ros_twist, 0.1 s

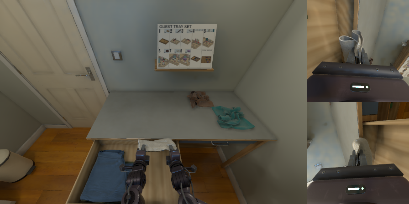R 405 -110 863, 87 4 -50, -50 0 -87, 9. L 406 61 862, 86 -5 -50, 50 -1 86, 16. Base. Head 0 43. Camera 134 -1 1515, 73 0 -68, 0 -100 0

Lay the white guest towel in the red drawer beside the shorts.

right_twist: {linear: {x: 0.027, y: -0.014, z: -0.096}, angular: {x: 0.03, y: 0.15, z: -0.03}}
right_gripper: {position: 0.004}
left_twist: {linear: {x: 0.025, y: -0.009, z: -0.100}, angular: {x: 0.03, y: 0.15, z: 0.00}}
left_gripper: {position: 0.009}
cmd_vel: {linear: {x: 0.000, y: 0.000}, angular: {z: 0.00}}
head: {pan: 0.00, tilt: 0.00}
